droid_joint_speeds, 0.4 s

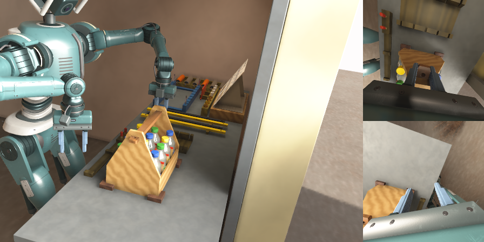R joints 111 84 -113 135 -90 87 -69, 306 -316 1005, 0 0 -100, -87 -49 0, 56. L joints 104 37 -111 103 -82 75 -27, 454 149 993, 1 0 -100, 100 0 1, 28. Torso joints 442. Base. Camera 801 -1150 1539, -17 90 -40, 96 24 12

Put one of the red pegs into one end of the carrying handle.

[0.00, 0.00, 0.00, 0.00, 0.00, 0.00, 0.00, 0.49, 0.02, 0.00, 0.01, 0.00, 0.01, 0.02, 0.00, 0.61, 0.000, 0.000, 0.000, 0.000]
